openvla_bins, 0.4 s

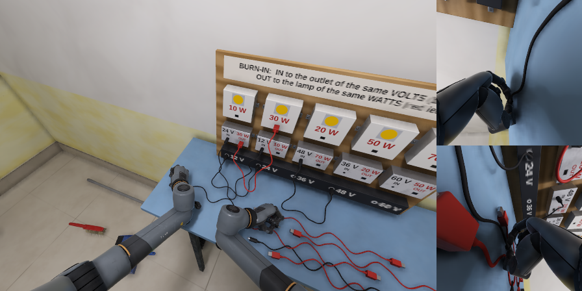R 214 297 716, 63 72 29, 61 -69 39, 1, tips 16 33 107, 25 57 108, 6 44 72, -13 40 64. L -199 149 861, -62 26 74, -26 82 -51, 1, tips 17 -33 106, 25 -57 108, 6 -44 71, -13 -40 64. Base. Camera 726, 0 -70 -72

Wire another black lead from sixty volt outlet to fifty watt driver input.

128 120 119 128 128 128 0 128 128 128 128 128 128 128 128 125 128 128 125 128 120 119 128 128 128 0 128 128 129 128 128 128 128 128 125 128 128 125 128 128 128
